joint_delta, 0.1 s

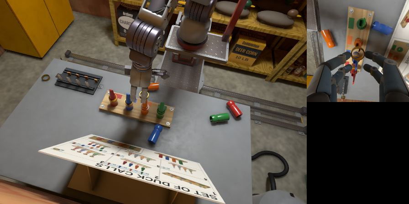R joints 14 24 102 -4 52 -23, 810 -144 1009, 1 -6 -100, 98 19 0, 32, tips 18 -24 147, 18 25 147, -18 22 146, -18 -23 146. Torso joints 399. Camera 1188 -26 1583, -52 -8 -85, -26 96 6

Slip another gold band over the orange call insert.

R496502504503495501496t500502499i500497499m500500500r500500500
